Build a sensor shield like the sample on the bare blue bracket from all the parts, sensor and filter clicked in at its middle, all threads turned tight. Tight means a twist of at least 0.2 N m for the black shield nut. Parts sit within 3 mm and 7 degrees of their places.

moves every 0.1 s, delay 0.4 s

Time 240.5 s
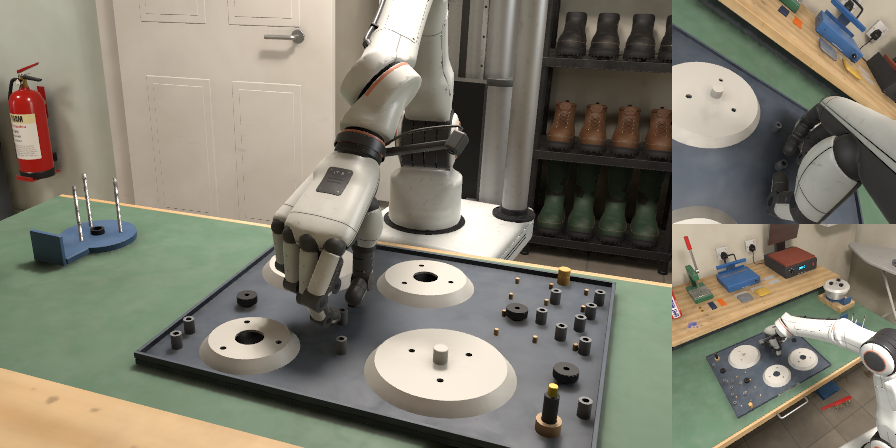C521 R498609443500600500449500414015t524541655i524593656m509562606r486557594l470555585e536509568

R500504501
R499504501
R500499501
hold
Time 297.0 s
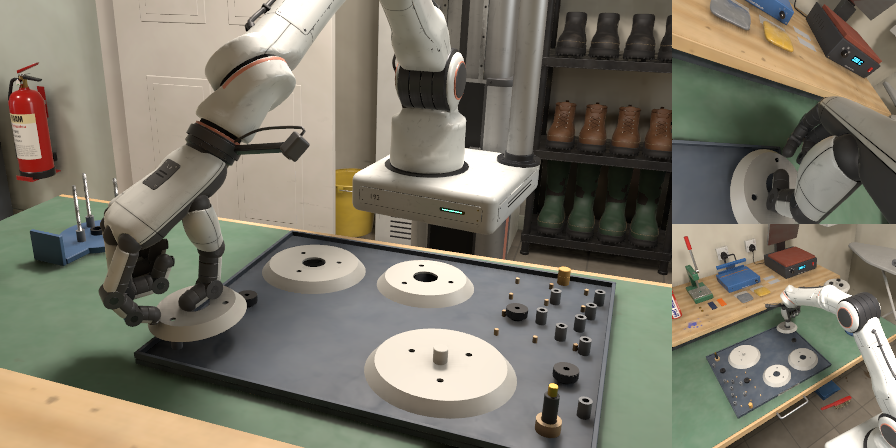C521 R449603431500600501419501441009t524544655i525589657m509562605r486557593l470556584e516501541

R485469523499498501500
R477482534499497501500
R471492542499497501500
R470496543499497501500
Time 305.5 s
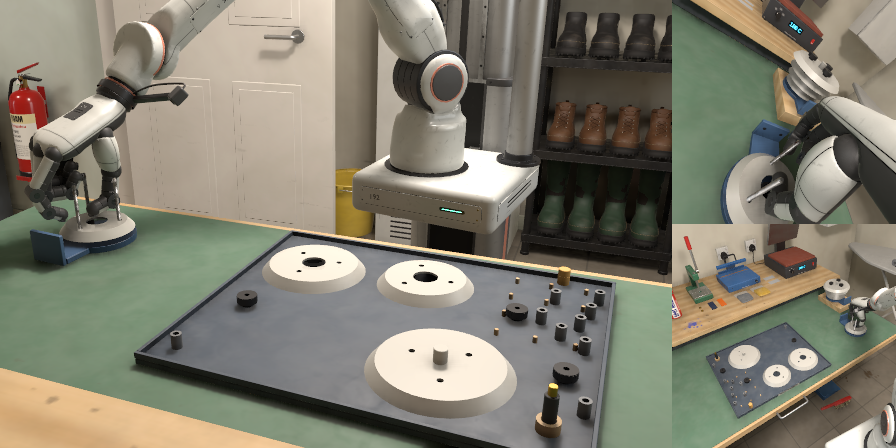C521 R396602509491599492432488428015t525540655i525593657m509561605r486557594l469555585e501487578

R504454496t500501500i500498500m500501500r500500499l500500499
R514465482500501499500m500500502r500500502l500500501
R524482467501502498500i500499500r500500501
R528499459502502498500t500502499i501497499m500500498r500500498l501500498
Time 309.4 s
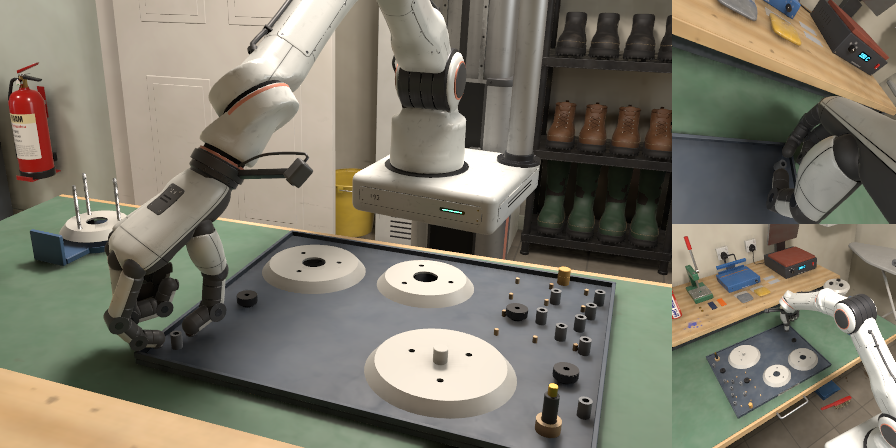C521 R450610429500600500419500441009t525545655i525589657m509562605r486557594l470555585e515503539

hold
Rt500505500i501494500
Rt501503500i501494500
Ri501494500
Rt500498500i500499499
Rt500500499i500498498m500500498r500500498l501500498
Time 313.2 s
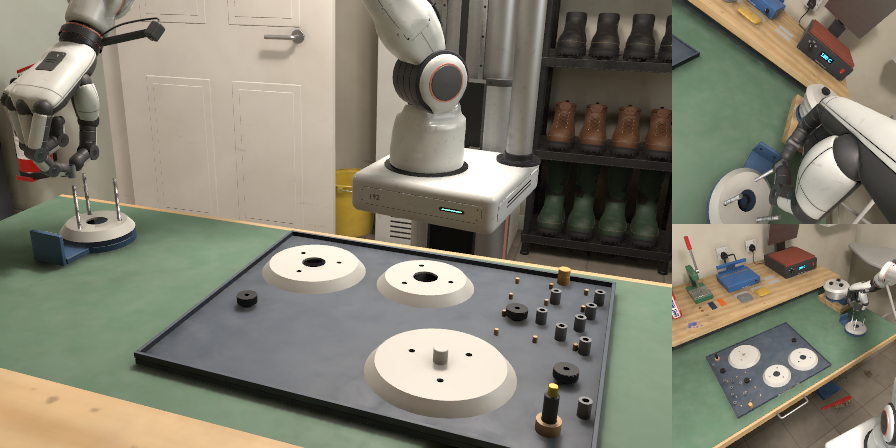C521 R396583506500600500457500410000t524550654i526579657m509563592r486559582l469558574e497490578

hold
R503499500
hold
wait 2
R501500500499500500500
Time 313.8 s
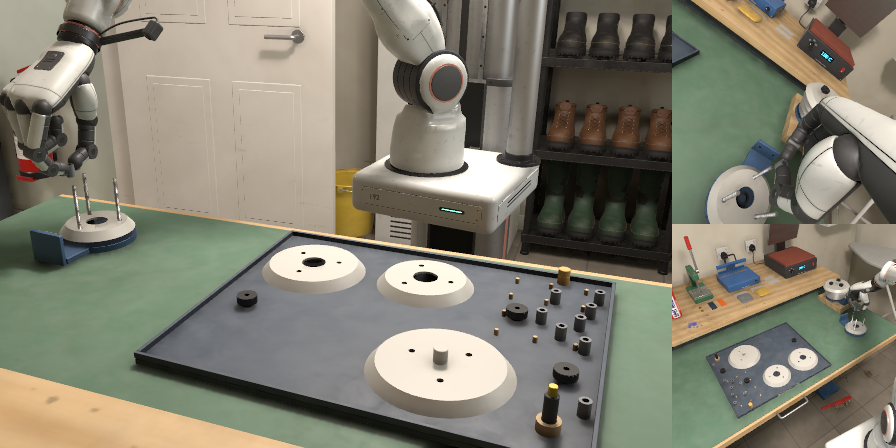C521 R396583506500600500457500410000t524550654i526579657m509563592r486559582l469558574e497490578

R502502500497500501500
R503504500496500502500
R503503500496500502500
R503503500497500501500
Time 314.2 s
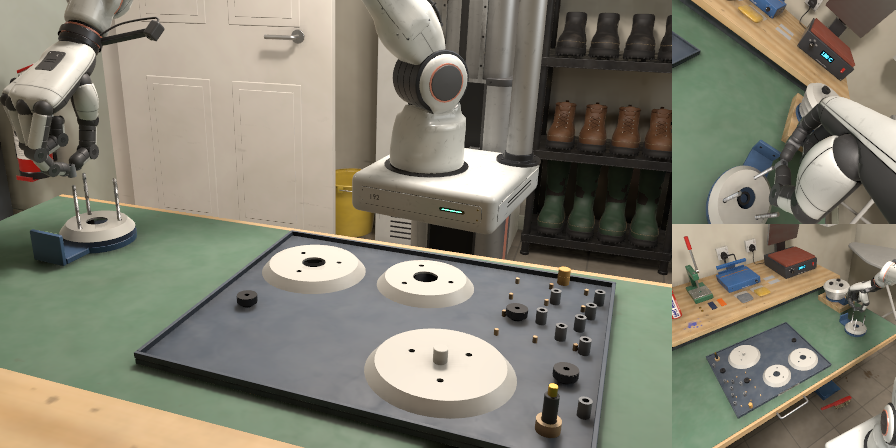C521 R396583506500600500457500410000t524550654i526579657m509563592r486559582l469558574e497490578

R502504501
R501504501
R501504501
R501503501
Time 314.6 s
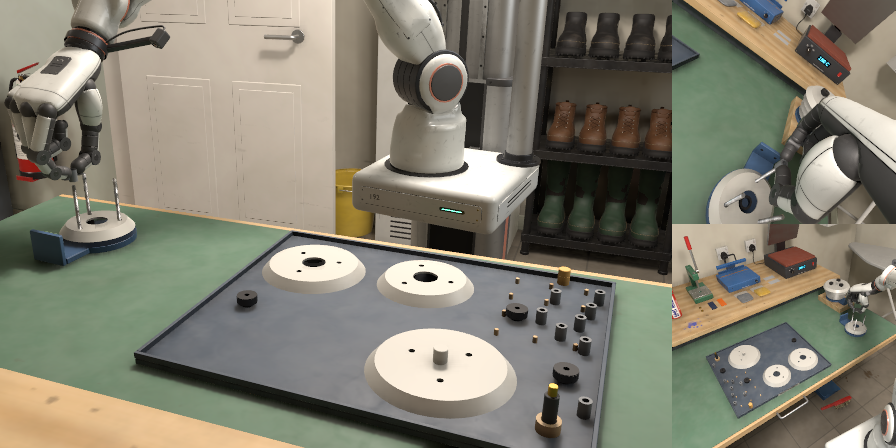C521 R397585505498600495457494410000t524550654i526579657m509563592r486559582l469558574e498489579

R501504501t501503500r500501499
R501499501
R501496500
hold
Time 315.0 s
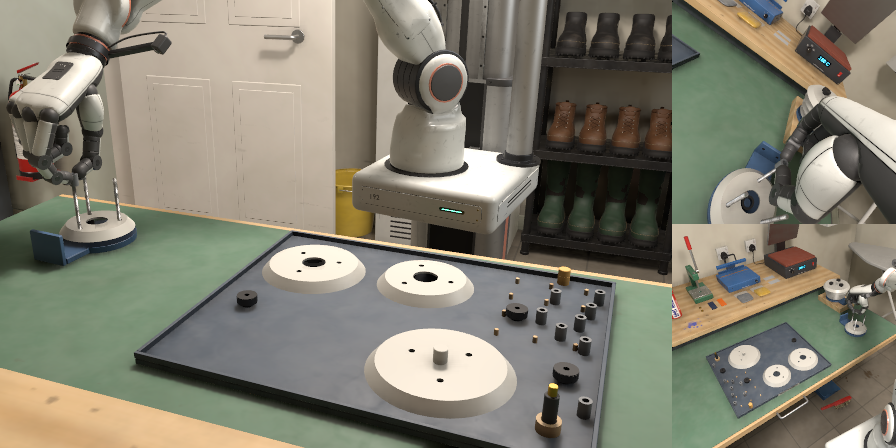C521 R397587506498600494457494410000t524551653i526579656m509563592r486559582l469558574e498489579

hold
hold
hold
hold
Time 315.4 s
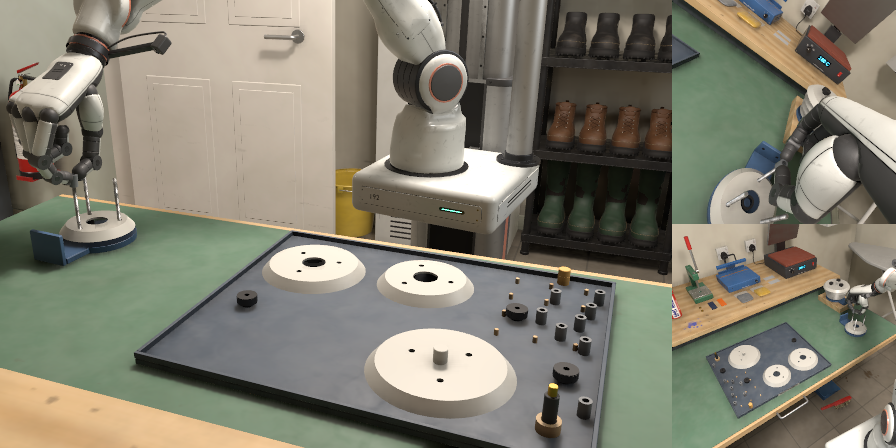C521 R397586506498600494457494410000t524550654i526579657m509563592r486560582l469558574e498489579

R501498501
R501497501
R500497501500499497500
R499499501501499494500
R499502500
R500503500
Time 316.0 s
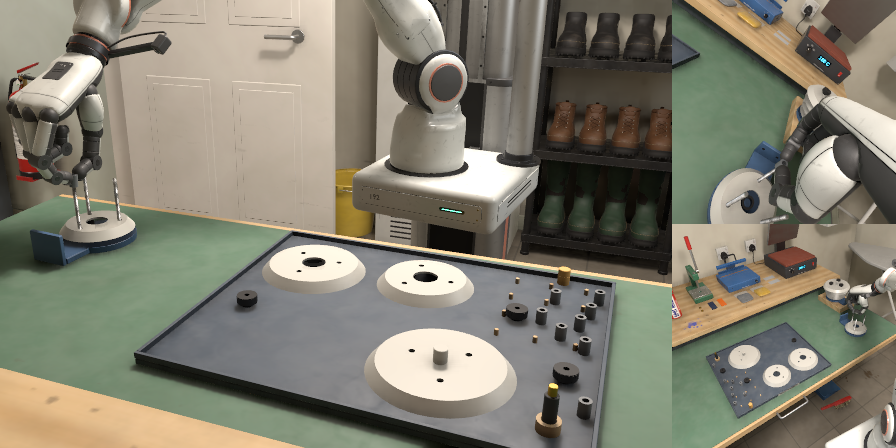C521 R397586506498600494457494410000t524550654i526579657m509563592r486560582l469558574e498489579

R502503501
R502503501
hold
R501499500
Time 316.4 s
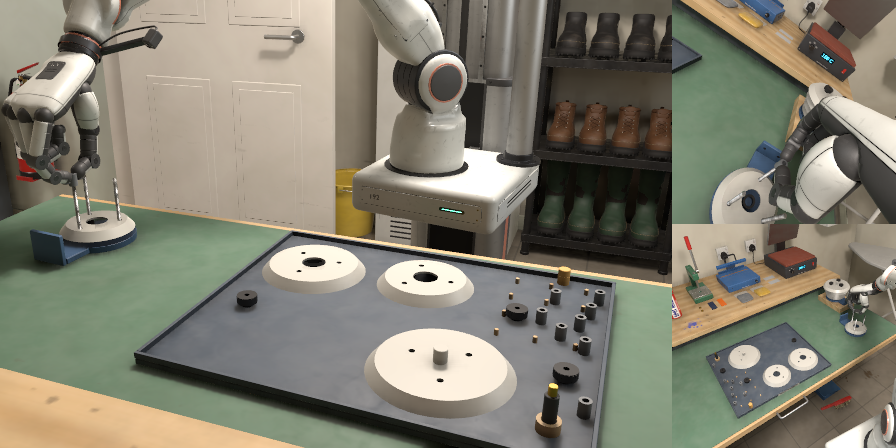C521 R397587506504600495457497410000t524550655i526579657m509563592r486560582l469558574e495491578

hold
hold
R501508501
R501518501
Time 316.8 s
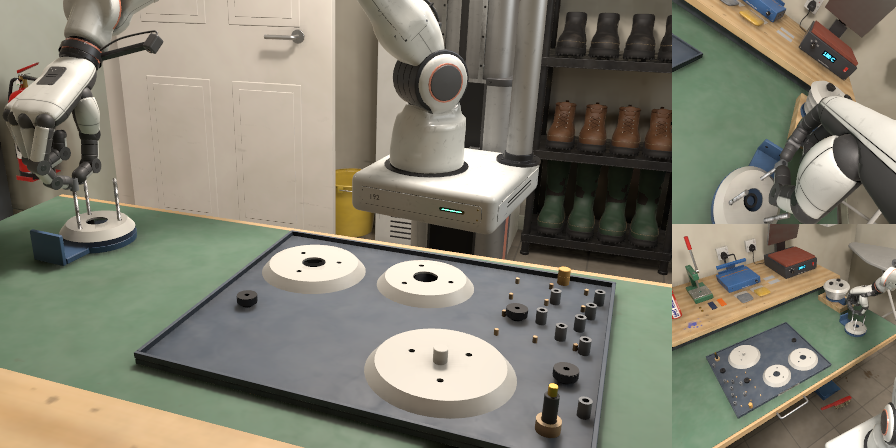C521 R397588506504600495457497410000t524550655i526579657m509563592r486560582l469558574e495491578

R501526501
R501528500
R501526501500501500500
R501518501
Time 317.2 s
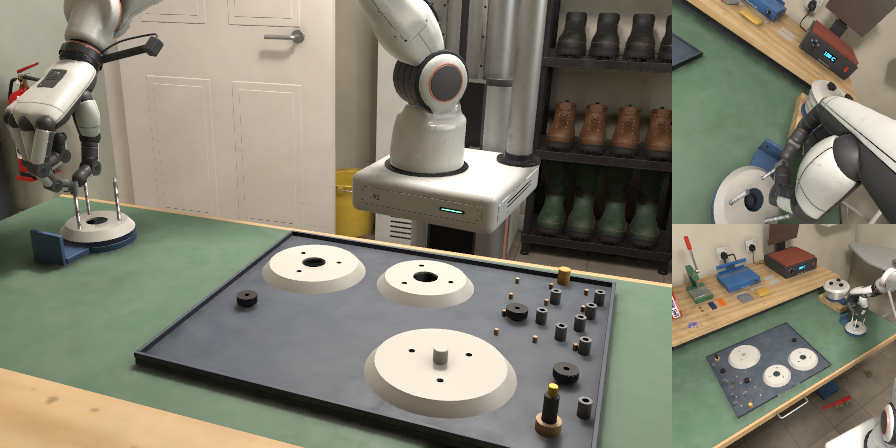C521 R397592506504600495457497410000t524550655i526579657m509563592r486560582l469558574e494492578

R501509501
hold
hold
hold
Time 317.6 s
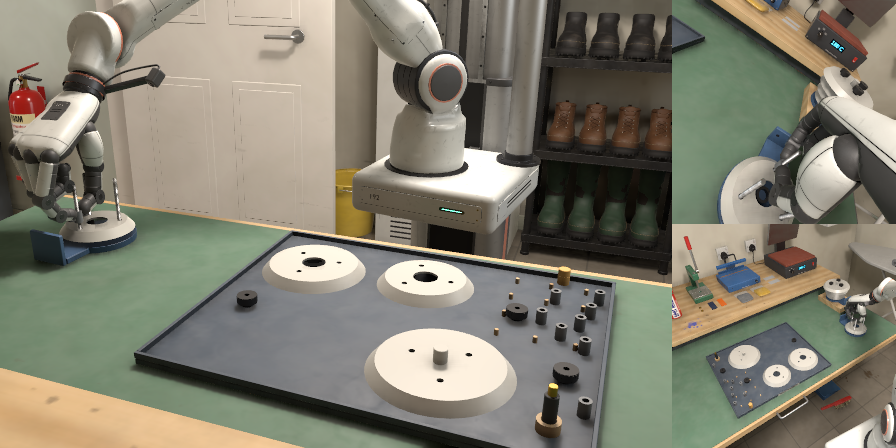C521 R397603506504600495457498410000t524550655i526579657m509563592r486560582l469558574e490495576

Rt500502499i500498499
Rt500499500i500499500
R501498500i500501500
Rt500498500i500502500
Rt500498500i500503500
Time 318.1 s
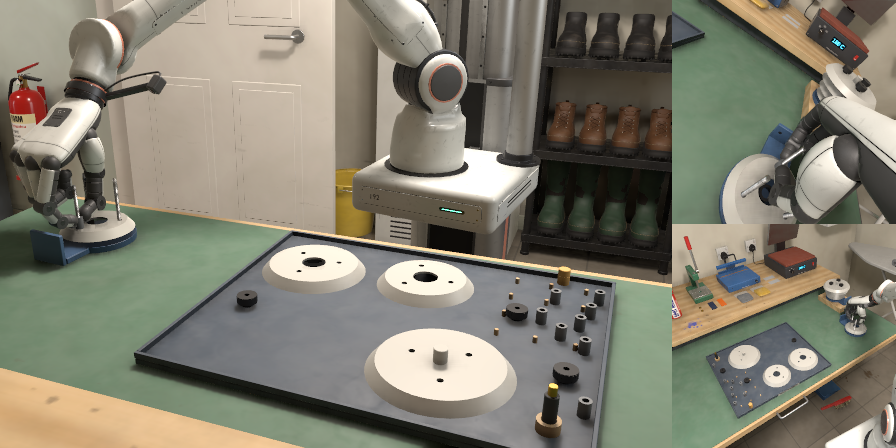C521 R397604506504600495457497410000t524550654i526579657m509563592r486560582l469558574e490495576

Rt500497500i499503500
Rt500492500i499509500m500499505r500498503l500498503
Ri499510499m500499508r500496505l501497504
Rt500495500m499499510r500498509l501496505
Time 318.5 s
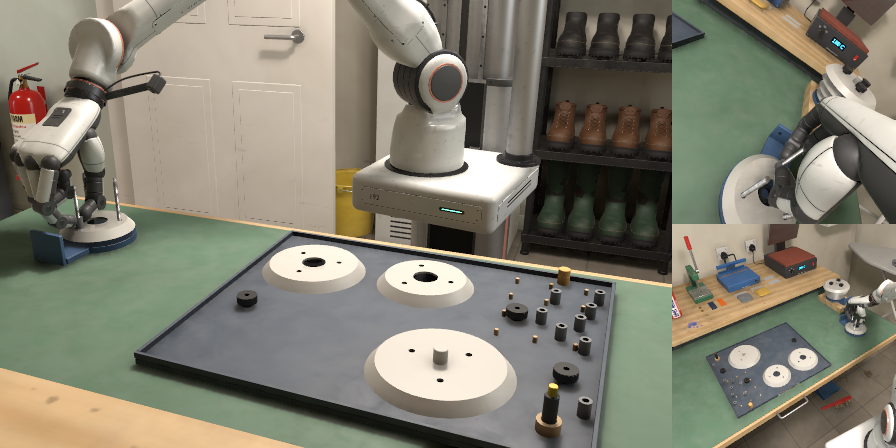C521 R397603506504600495457498410003t524548655i526582657m509563592r486560582l469558574e490495576

Rm499499508l501499506
Rr500501505
Rm500500503r500500503l500501504
Rr500500503
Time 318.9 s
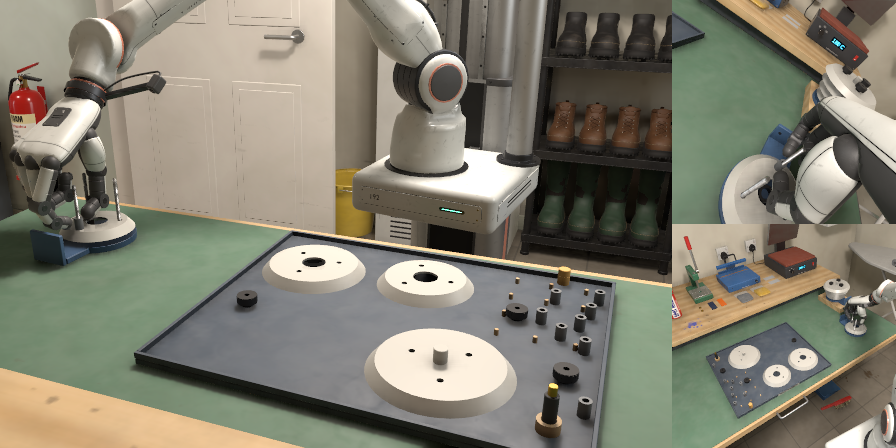C521 R397603506504600495457497410015t524541655i525592656m509562600r486557587l470555578e490495576

hold
R501492501r500500501
R501479501
R501464501
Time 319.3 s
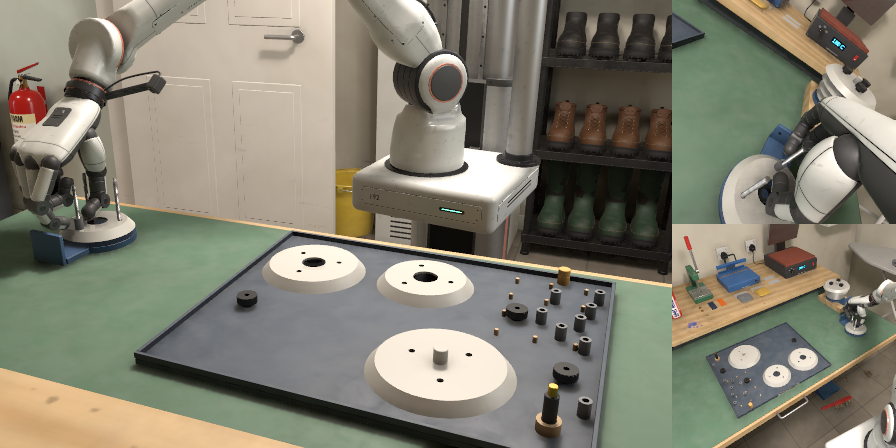C521 R397603506504600495457498410015t524540655i525593656m509562605r486557593l469555584e490495576

R501453500
R505449499500499499500
R514451497500498499500
R526466492500497500500
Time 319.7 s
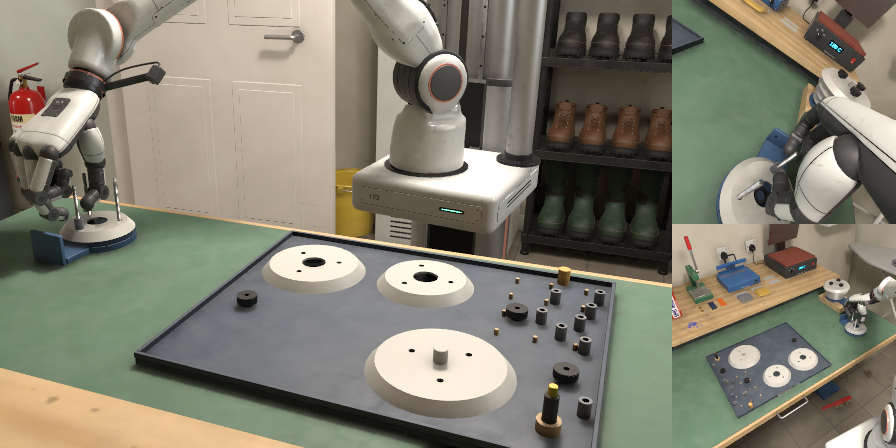C521 R397595506504600495457497410015t524540655i525593656m509562605r486557594l469555584e493493577

R541488487501495500500
R551504485501494500500
R554508484500493500500
R555508484500493500500
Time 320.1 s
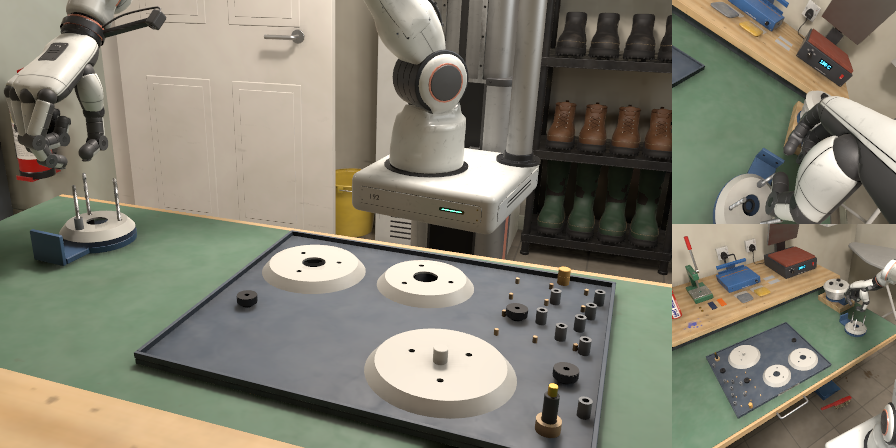C521 R402576504504600495459497409015t524540655i525593656m509562605r486557594l469555584e501487580

R554508484501494500500
R553508485500494500500
R553508485500493499500
R553508485500493499500
